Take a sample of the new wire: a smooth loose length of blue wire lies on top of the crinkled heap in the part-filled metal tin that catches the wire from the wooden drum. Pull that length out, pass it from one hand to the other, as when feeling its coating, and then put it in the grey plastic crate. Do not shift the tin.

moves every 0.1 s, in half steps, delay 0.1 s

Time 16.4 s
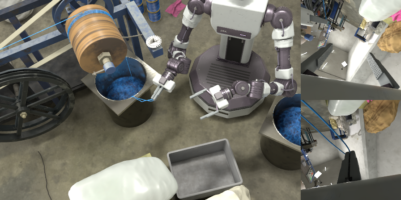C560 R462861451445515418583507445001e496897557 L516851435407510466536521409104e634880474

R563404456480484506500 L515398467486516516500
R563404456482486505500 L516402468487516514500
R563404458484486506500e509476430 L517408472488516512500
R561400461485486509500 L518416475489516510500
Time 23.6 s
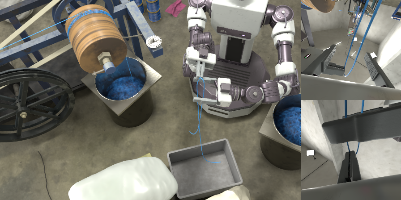C560 R517764416486482403595525482001e517845490 L511781420402481507493500400084e620831448

L499498502500500500460
L499500502500500500460
L498498504500500500460
L501498503500500500460
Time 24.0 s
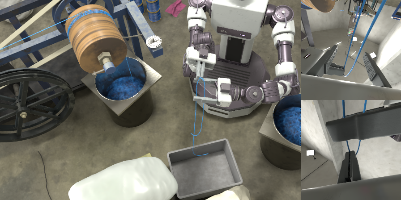C560 R517764416486482403595525482001e517845490 L511781420402481507493500400071e620831448

L500498504500500500460
L501498503500500500460
L499498502500500500460
L499498502500500500461
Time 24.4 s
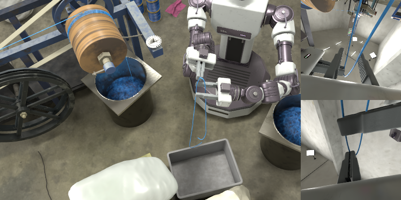C560 R517764416486482403595525482001e517845490 L512781420402480507493500400030e620831448

hold
hold
hold
hold
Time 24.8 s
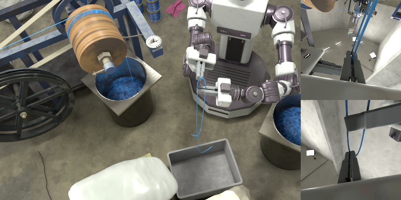C560 R517764416486482403595525482001e517845490 L511781420402480507493500400003e620831448

hold
hold
hold
hold
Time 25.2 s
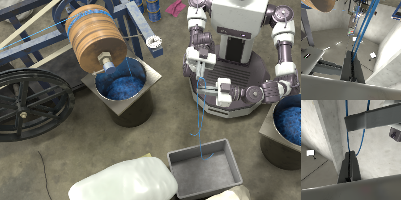C560 R517764416486482403595525482001e517845490 L511781420402480507493500400002e620831448

hold
hold
L499498506
hold
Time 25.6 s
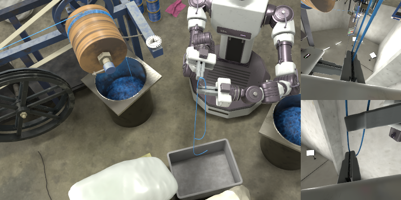C560 R517764416486482403595525482001e517845490 L511781420402481507493500400002e620831448

hold
hold
hold
hold
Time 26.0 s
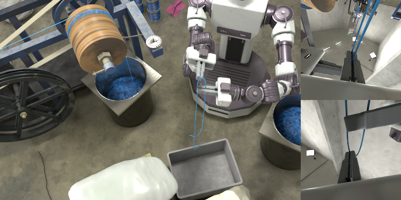C560 R517764416486482403595525482001e517845490 L511781420402480507493500400002e620832448

hold
hold
hold
hold
